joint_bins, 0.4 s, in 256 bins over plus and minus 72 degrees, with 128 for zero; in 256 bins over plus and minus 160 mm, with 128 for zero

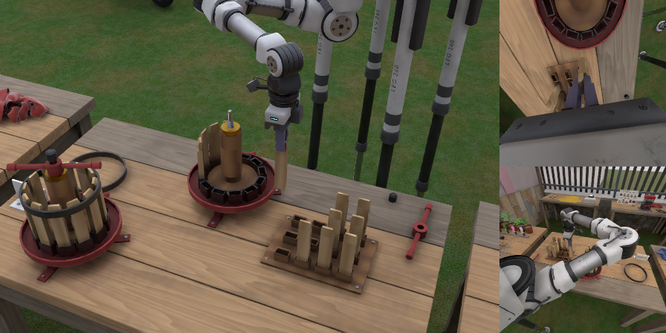R joints 30 106 -88 117 -75 85 147, 616 212 238, 0 0 -100, -87 -49 0, 8. Torso joints 665. Base. Camera 1329 1016 1016, -48 -62 -62, -79 61 -1

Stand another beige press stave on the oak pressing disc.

161 126 137 144 130 132 112 0 128 128 128 128
